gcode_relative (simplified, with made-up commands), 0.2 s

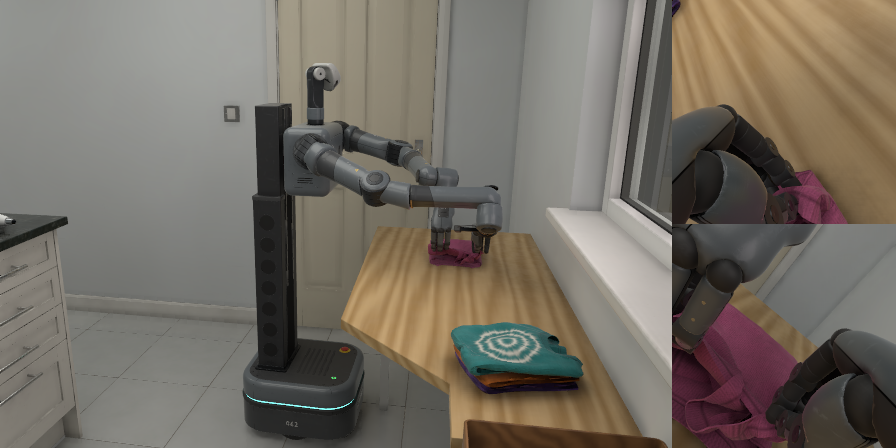R 647 -273 55, 0 33 -94, -3 94 33, 0, tips 16 51 118, 24 54 124, 6 57 125, -13 51 121. L 519 -249 58, -1 25 -97, -1 97 25, 0, tips 17 -44 121, 24 -58 125, 6 -57 125, -13 -52 121. Base. Camera 552 -2085 614, -19 95 -26, 98 20 0

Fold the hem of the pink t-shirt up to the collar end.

T1 G91 G1 X0.0 Y-1.2 Z-0.8 A-0.7 B0.2 C0.0 S8.8
T1 M100 (thumb) -2.0 -22.6 8.1
T1 M100 (index) 1.0 14.2 4.9
T1 M100 (middle) 0.0 8.4 2.6
T1 M100 (ring) -0.6 5.6 -0.1
T2 G91 G1 X0.5 Y-2.2 Z-1.5 A-0.9 B0.0 C0.0 S8.9
T2 M100 (thumb) -2.0 21.8 7.9
T2 M100 (index) 0.5 -14.6 4.8
T2 M100 (middle) 0.0 -9.2 2.7
T2 M100 (ring) -0.5 -4.8 -0.5
